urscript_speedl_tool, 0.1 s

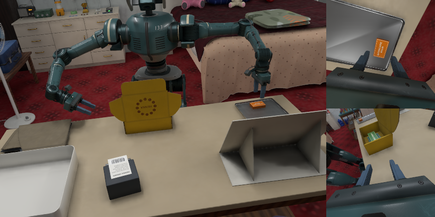R -422 696 1219, 88 47 -13, -15 1 -99, 50. L 447 707 1297, 0 100 -1, -17 1 99, 62. Base. Camera 1593, -4 51 86, 100 8 0

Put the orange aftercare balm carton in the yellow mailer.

speedl(in_tool([0.000, 0.000, 0.000, 0.00, 0.00, 0.00]), a=5) # right
rq_move(138) # right
speedl(in_tool([0.004, 0.001, 0.105, 0.00, 0.00, 0.00]), a=5) # left
rq_move(112) # left
set_base([0.000, 0.000, 0.00])
